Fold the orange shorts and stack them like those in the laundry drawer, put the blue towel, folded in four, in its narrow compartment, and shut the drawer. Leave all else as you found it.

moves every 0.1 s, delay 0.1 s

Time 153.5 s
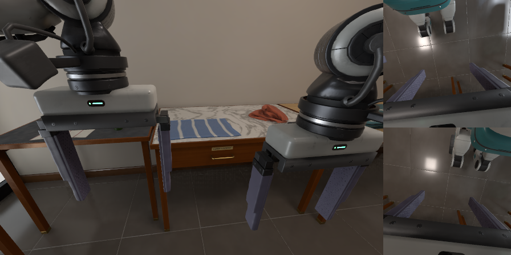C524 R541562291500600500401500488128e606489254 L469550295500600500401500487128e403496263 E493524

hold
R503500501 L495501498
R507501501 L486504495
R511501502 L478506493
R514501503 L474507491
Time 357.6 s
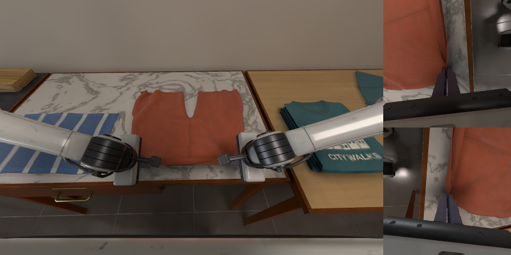C552 R537625309499594535498465594005e604526287 L455625307499594535502535406004e388528286 E500552

R500500500499500499508 L500500500499500500508
hold
hold
R501500500500500500497
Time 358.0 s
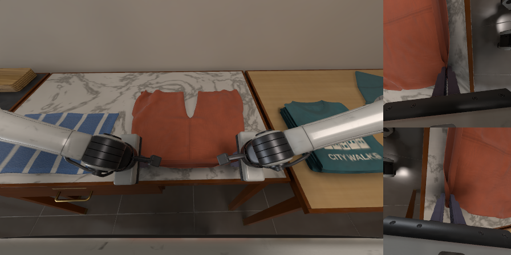C552 R537625309499594534498466594015e604526287 L455625307499594534502534406012e388528286 E500552

hold
R500500500
L500500500
R500500500500500500512 L500500500500500500512
hold
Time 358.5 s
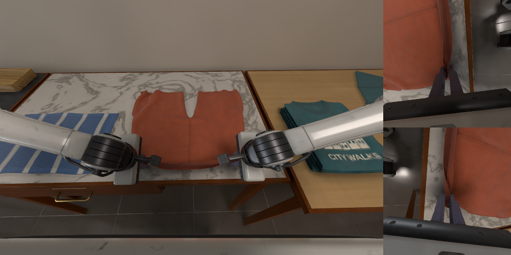C552 R537625309499594534498466594012e604526287 L455625307499594534502534406012e388528286 E500552

hold
hold
hold
hold
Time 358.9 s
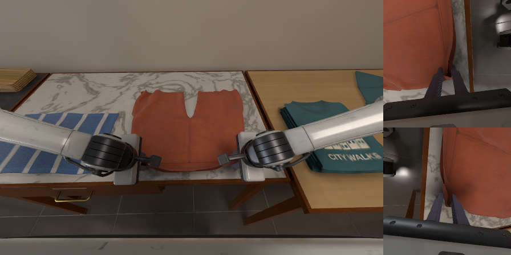C552 R537625309499594534498466594024e604526287 L455625307499594534502534406024e388528286 E500552

R500500500500500500512 L500500500500500500512
hold
R500498498499500500507 L500498498499500500507
R500492491495500500500 L500492491495500500500
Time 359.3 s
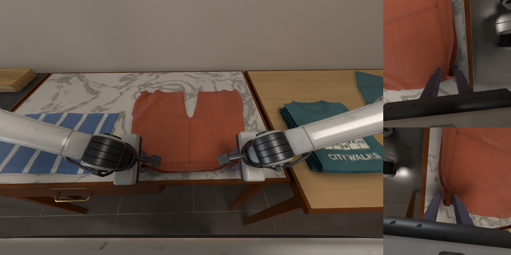C552 R537625308499594534498466594043e604526287 L455625307499594534502534406043e388528286 E500552

R500486485492500500507 L500486486492500500507
R500483483491501499500 L501483483490500499500
R500482486490501499505 L501482485490500499505
R500477495490500499500 L500477495491500500500
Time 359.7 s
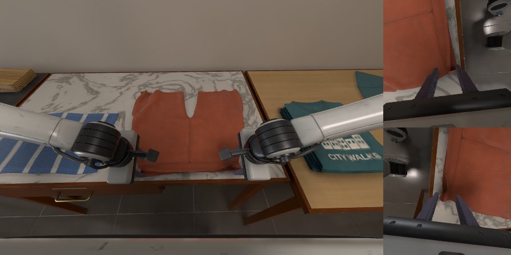C552 R537619302500597523498477597055e605522286 L455619301500598522502522403055e386524284 E500552

R501472504491500500505 L499473504491500501504
R500470507491500500500 L500470507490500500500
R500470507490500500504e498483497 L500470507490500500505e501483496
R499470507490500499500 L500470507490500500500e502484498
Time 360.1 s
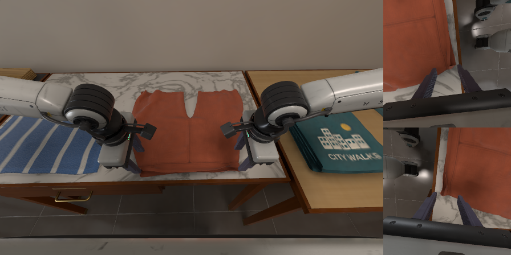C552 R537607304500600509498491600064e606515283 L455607302500600508502508400064e385517281 E500552

R500474506492500499500 L500474506492500500500e503488499
R500485503495500500500 L500485503
L500495500499500500500
hold
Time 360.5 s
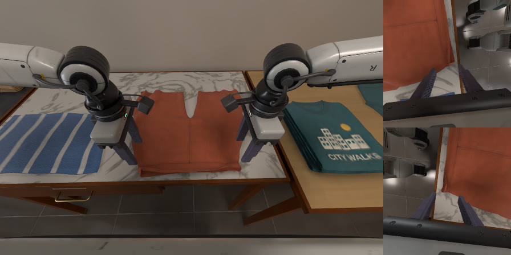C552 R537598306501600499498501600064e605510283 L455598304500600499502499400064e386512280 E500552

L500501500
hold
hold
R500501500 L500501500
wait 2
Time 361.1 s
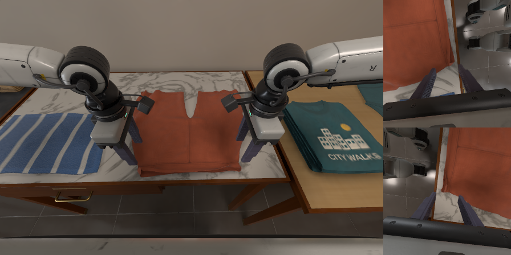C552 R537598306501600499498501600064e605510283 L455598304500600499502499400064e386512281 E500552

hold
B506500500
B519500500
L500501502 B531500500
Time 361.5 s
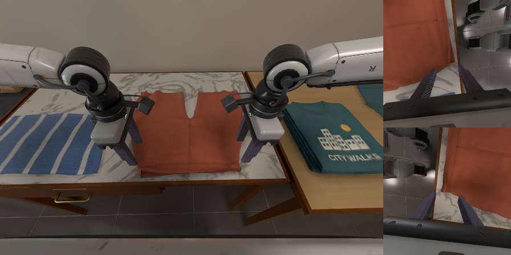C552 R537598306501600499498501600064e605511283 L455598304500600500502500400064e386512280 E500552

B534500499
B524500499
B509500502
B499500511
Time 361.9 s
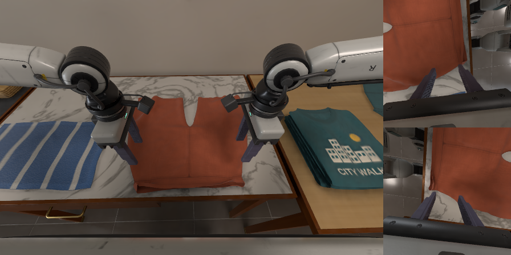C553 R537598305501600498498502600064e605510281 L455598304500600499502499400064e386512279 E500552

R499499498 L500499498 B497500524
B499500537
B500500548
R499500500 L499500500 B500500557
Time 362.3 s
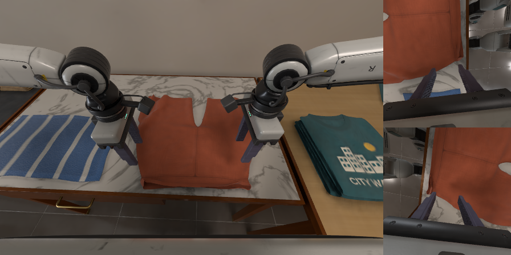C552 R537598306501600499498501600064e606510281 L455598304500600499502499400064e387512283 E500552

L499500499500499500500 B500500565
B500500571
B501500575
B501500576
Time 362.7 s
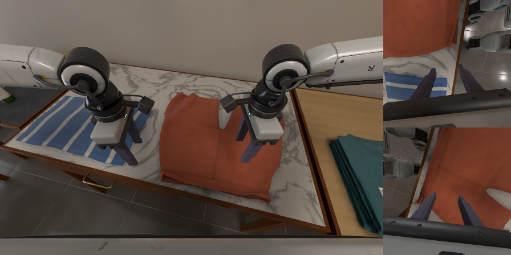C552 R537598306501600499498501600064e607510280 L455598304500600499503499400064e388512284 E500552

B500500574
B499500570
R500500500 B500500564
B500500556
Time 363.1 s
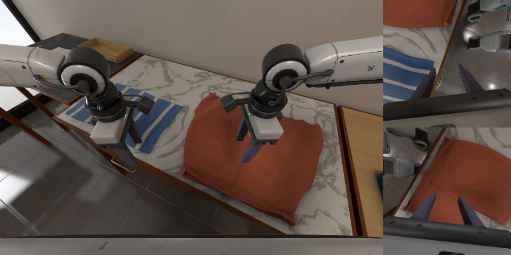C552 R537598306501600499498501600064e606510280 L455598304500600499503499400064e388512283 E500552

B500500546
B500500535
B500500523
R501500500 B500500510
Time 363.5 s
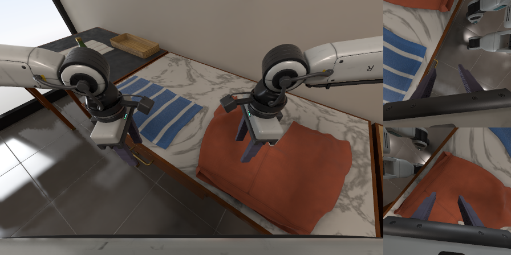C552 R537598306501600499498501600064e605510282 L455598304500600499503499400064e387512282 E500552

L501500501
hold
R501500500
hold
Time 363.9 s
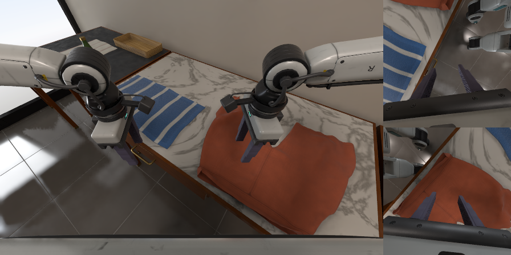C552 R537598306501600499498501600064e605510283 L455598304500600499503499400064e386512281 E500552

hold
E499500
E483500
E456500
E427500
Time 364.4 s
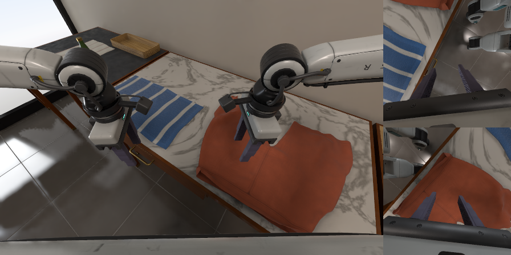C552 R534598307501600499495501600064e603510286 L452598303500600499506499400064e385512277 E498552

E412500
E420500
E446500
hold
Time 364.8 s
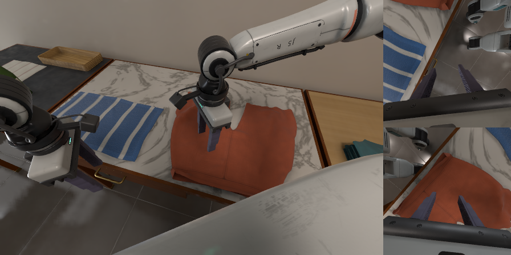C552 R507598315501600499462501592064e578510318 L431598283500600499539499408064e375512236 E478552

hold
hold
hold
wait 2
R497501509502507501500 L505501502500497500500
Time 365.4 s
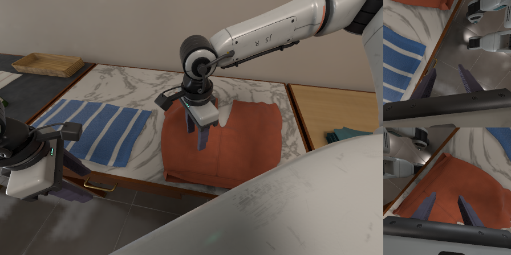C552 R501598315501600499456501590064e573510323 L428598279500600499545499411064e375512229 E475552

R494502519503514501500 L511502505500494500500
R493503523504516501500 L513503506500493500500
R493503523504516501500 L513503506500494500500
R493503522504516502500 L513503505500494500500
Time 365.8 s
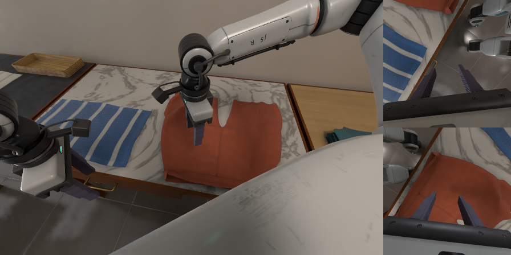C552 R499599323500600504474497597064e571511324 L432599281500600499552499415064e378512234 E475552

R493503522504516502500 L512503505500493500500
R494503522504516501500 L512503506500493500500
R493502522504516501500 L512503506500493500500
R493502522504516502500e491498501 L513503506501493500500
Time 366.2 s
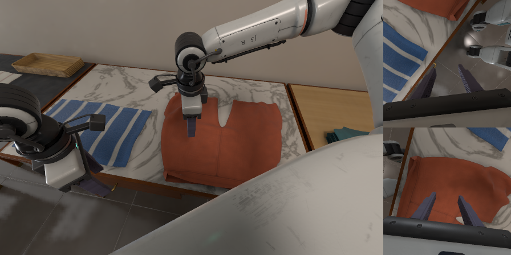C552 R496600332500600509495491600064e569511324 L437601283500600499559499419064e380512239 E475552

R494503522504516502500 L513502506501493500500
R494502522505516502500 L512502505500494500500
R493503522505515501500 L512503505500494500500
R493503522504516501500 L513503505500493500500
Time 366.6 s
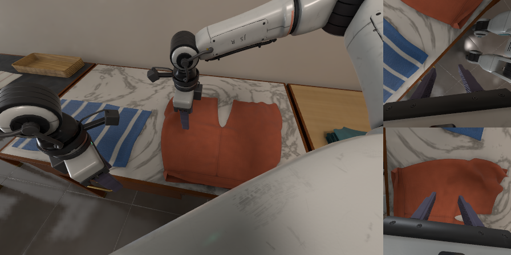C552 R494601341500599515520486597064e565511325 L442602286500600499567500426064e384512244 E475552

R494502522504516501500 L512503506500493500500
R494502523504516502500 L512503506500493500500
R494502522504516502500 L512503505500494499497
R494502522504516502500 L512503505500494499500e510498510
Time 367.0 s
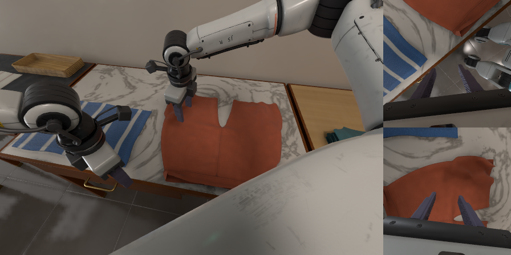C552 R491603351503598520543481588064e559513326 L448603288500600499575500434064e388512249 E475552

R494502522505515502500 L512503506501493500500
R494503522505515503500 L513503506501493500500
R493503522505515504500 L513503505500494500500
R492502522505515505500 L512502506500494500500
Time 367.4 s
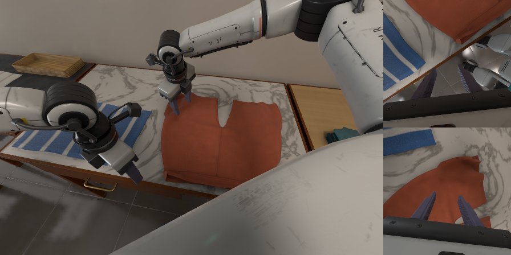C552 R488604361505597525563478574064e554514327 L453605290500600500581500441061e392512254 E475552

R492502522505515506500 L512503505500493500500
R493502522505515506500e492503500 L513503505500493500500
R493502522505514506500e490502500 L513503506500493500500
R493502522505514506500 L512503506500493500500
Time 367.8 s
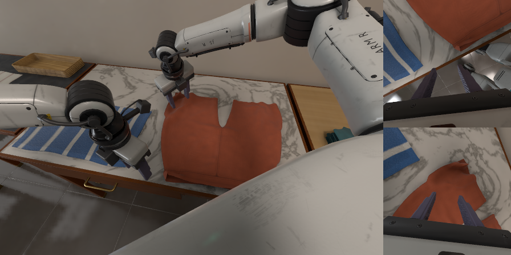C552 R485605370504595531580479556064e550516327 L458606293500600499586500450061e397512258 E475552

R494502522505515505500 L512503506501493500500
R493502522505515505500 L513502505501494500500
R493502522505515506500 L513502505500494500500
R494502522505515506500 L512503505500493500500
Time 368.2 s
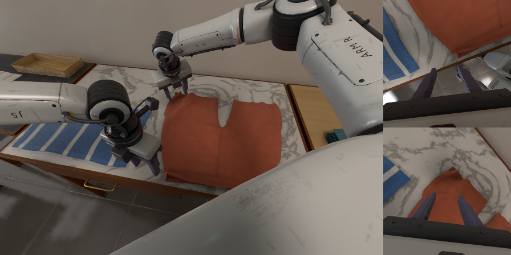C552 R482606380504593536592482535064e545519327 L464607295500600500591500459061e402513262 E475552

R494502522506515505500 L512503506500493499500
R493502522506514505500 L512503506500494499500
R493502522505514506500 L512503506500494500500
R494503522505515506500 L513503505501493500500
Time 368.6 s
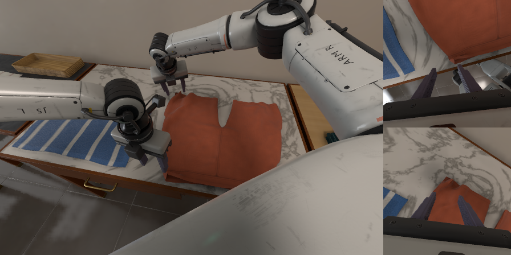C552 R479607389505590543599488512064e539523326 L469608297500600499595500468061e407514266 E475552

R494502522505515505500 L513502506501493500500
R493502522505514505500 L512502506500493500500
R494502521505513505500 L511503505500494500500
R497501513503509503500 L507502503
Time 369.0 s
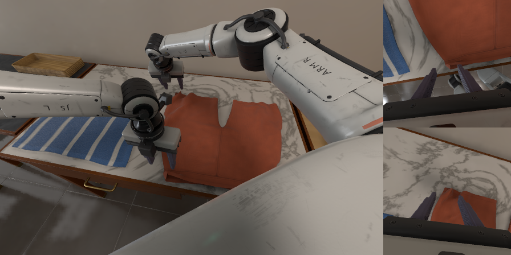C552 R477608399508588547599497489064e530528325 L475609300500600500598500479061e412515269 E475552

L503501501500499500500
R500499500501500500500 L500500500
hold
R500500501
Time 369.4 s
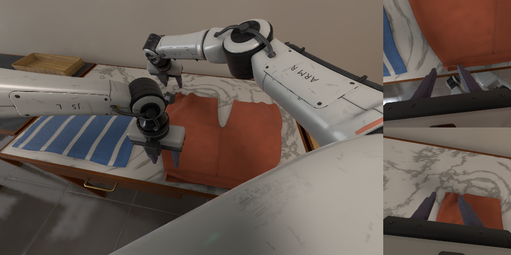C552 R476608402510587549598500481064e526531323 L477610301500600500598500482061e414516270 E475552

hold
hold
R500507500 L500506500
R501514502 L500514501
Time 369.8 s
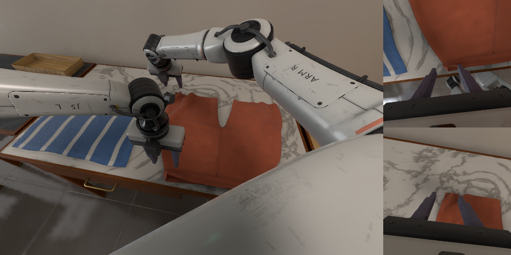C552 R476608403509587549598500481064e526531323 L477610301500600500598500482061e414516270 E475552

R501520503 L500520502
R501522504 L500522502
R501524503 L500524501501500500500
R501524504 L500523501
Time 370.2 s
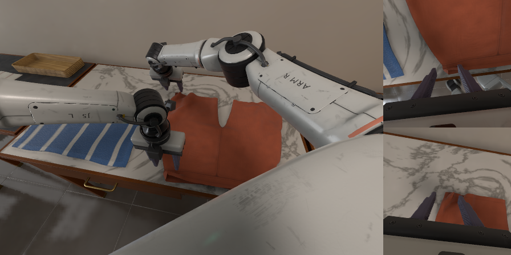C552 R476616404510587549598500481064e523537322 L477618301500600500598500481061e415521271 E475552

R501521504 L500520502
R500516502 L500516502
R500508501501500501500 L500509501
hold
